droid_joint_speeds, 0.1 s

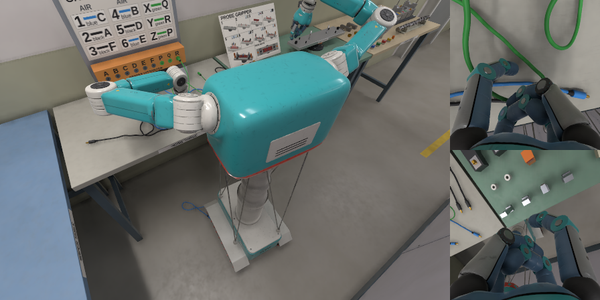R joints 62 95 -36 113 -74 95 19, 400 -404 1118, 19 7 -98, -92 -33 -20, 0, tips 0 18 95, 15 0 123, 0 -16 67, -15 0 123. L joints 67 60 -74 124 -108 72 33, 392 186 879, 14 -15 -98, 69 -70 20, 0, tips 0 -18 95, 20 0 123, 0 16 67, -20 0 123. Torso joints 443. Base. Camera -424 404 1597, 55 -29 -78, -45 -89 1

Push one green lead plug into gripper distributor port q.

[0.00, 0.00, 0.00, 0.00, 0.00, 0.00, -0.01, 1.00, 0.000, 0.000, 0.000, 0.000, 0.000, 0.000, 0.000, 0.000, 0.000, 0.000, 0.000, 0.000, 0.21, 0.01, 0.11, 0.13, 0.22, 0.38, 0.58, 1.00, 0.000, 0.000, 0.000, 0.000, 0.000, 0.000, 0.000, 0.000, 0.000, 0.000, 0.000, 0.000, 0.000, 0.000, 0.000, 0.00]
